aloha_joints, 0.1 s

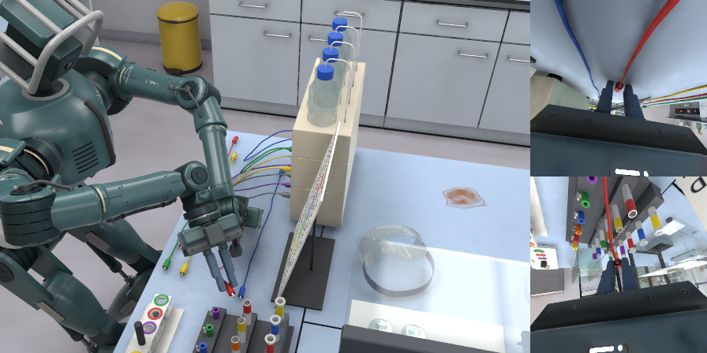R joints 127 42 -125 108 -110 88 -69, 531 -308 176, 47 -53 -70, 76 65 2, 12. L joints 100 -16 -128 61 -78 103 -24, 476 44 16, 2 72 -70, -100 3 0, 19. Torso joints 281. Base. Camera 770 -1015 1048, -17 75 -64, 97 23 0
[1.742, -0.271, -2.227, 1.063, -1.368, 1.803, -0.419, 0.17, 2.225, 0.730, -2.190, 1.886, -1.919, 1.537, -1.201, 0.11, 0.281, 0.000, 0.000, 0.000]

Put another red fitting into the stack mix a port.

[1.740, -0.266, -2.226, 1.065, -1.367, 1.796, -0.420, 0.00, 2.224, 0.729, -2.189, 1.884, -1.918, 1.537, -1.203, 0.00, 0.281, 0.000, 0.000, 0.000]
